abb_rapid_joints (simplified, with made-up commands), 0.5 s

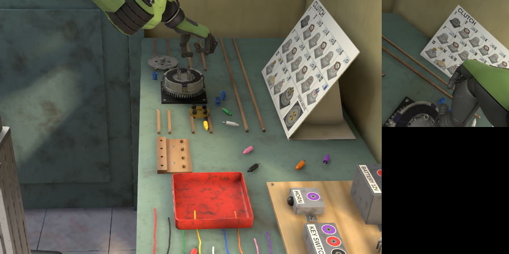R joints -6 45 86 -77 87, 373 -569 120, -2 -13 -99, 14 -98 13, 21, tips 16 22 106, 17 72 107, 6 43 74, -10 40 66. Torso joints 918. Base. Camera -1152 -597 814, 85 3 -53, 5 -100 3
MoveAbsJ [-6.5,44.7,85.9,-77.2,87.2], v10, fine, tool0;
g_MoveTo 20.6;
Set_thumb [16.3,22.0,106.0];
Set_index [16.7,71.8,107.3];
Set_middle [6.2,43.3,74.1];
Set_ring [-9.9,40.1,66.2];
Set_torso [918.3];
Set_base [0.0,0.0,0.0];

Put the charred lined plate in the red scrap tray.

MoveAbsJ [-6.4,43.9,83.1,-75.9,89.1], v40, fine, tool0;
g_MoveTo 20.8;
Set_thumb [16.3,21.9,106.0];
Set_index [16.3,72.1,107.4];
Set_middle [6.1,43.3,74.2];
Set_ring [-9.9,40.2,66.8];
